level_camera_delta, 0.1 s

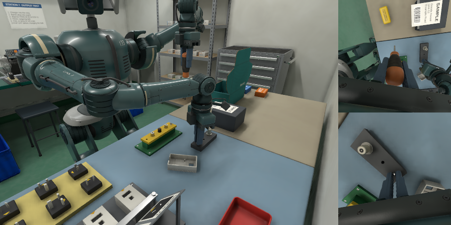R 102 380 556, -1 100 0, 34 0 -94, 8. L 68 147 766, 0 100 -1, 49 0 -87, 29. Base. Camera 413, 0 43 90, 100 1 0

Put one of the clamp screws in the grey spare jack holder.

R500502500500500500492 L500500500500500500471 B500500500
